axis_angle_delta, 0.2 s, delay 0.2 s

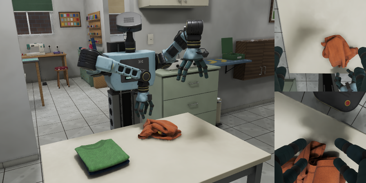R 325 -48 74, 2 0 -100, -42 91 -1, 42, tips 19 -29 131, 19 30 131, -19 30 131, -19 -30 131. L 565 90 316, 0 0 -100, 0 -100 0, 112, tips 19 66 131, 19 -66 131, -19 -66 131, -19 66 131. Base. Camera 1395 -575 548, -87 40 -27, 42 90 -4

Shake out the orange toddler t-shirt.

right position: 0.1 0.4 -2.5; rotation: -0.05 1.00 -0.03 0.8; gripper: 4.0; thumb: 0.0 0.0 0.0; index: 0.0 -0.1 0.0; middle: 0.0 -0.1 0.0; ring: 0.0 0.1 0.0
left position: 0.0 0.0 0.0
base: 0.0 0.0 0.0
